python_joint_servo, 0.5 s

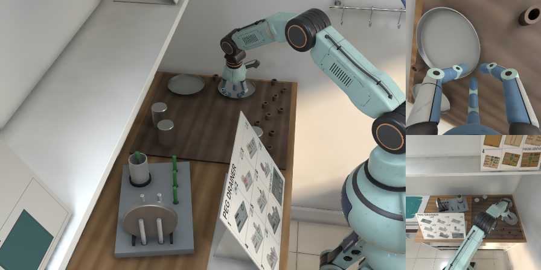R joints 39 54 67 -9 48 -121, 492 -455 53, 0 -22 -98, 3 98 -22, 26, tips 0 -21 146, 18 11 146, -18 11 147. Torso joints 310. Base. Camera 328 1128 1148, 14 -76 -64, -99 -17 -2
arm.servo_j([0.673, 0.944, 1.161, -0.155, 0.833, -2.114])
arm.gripper.move(0.026)
arm.move_thumb(0.000, -0.021, 0.146)
arm.move_index(0.018, 0.011, 0.146)
arm.move_middle(-0.018, 0.011, 0.147)
torso.move(0.310)
base.move(0.000, 0.000, 0.000)

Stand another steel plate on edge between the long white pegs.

arm.servo_j([0.668, 0.986, 1.161, -0.162, 0.792, -2.099])
arm.move_thumb(0.000, -0.022, 0.146)
arm.move_index(0.018, 0.012, 0.146)
